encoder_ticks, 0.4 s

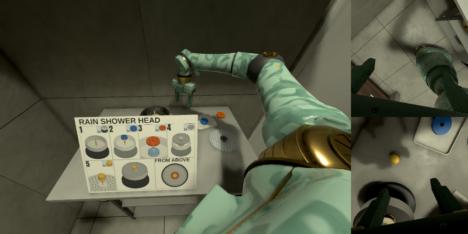R joints 107 62 -106 80 -115 100 -115, 520 -446 162, -1 0 -100, -98 -20 1, 68. L joints 15 138 -3 118 162 -89 44, 344 386 351, 0 0 -100, 0 -100 0, 110. Torso joints 322. Base. Head -41 42. Camera 135 -55 545, 56 -49 -67, -66 -75 0
3269,2751,837,2960,740,3190,738,68,2219,3617,2019,3393,3896,1034,2543,110,322,0,0,2048,1581,2526

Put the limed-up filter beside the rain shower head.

3266,2598,841,2909,773,3185,838,68,2218,3616,2019,3393,3895,1035,2543,110,323,0,0,2048,1581,2526
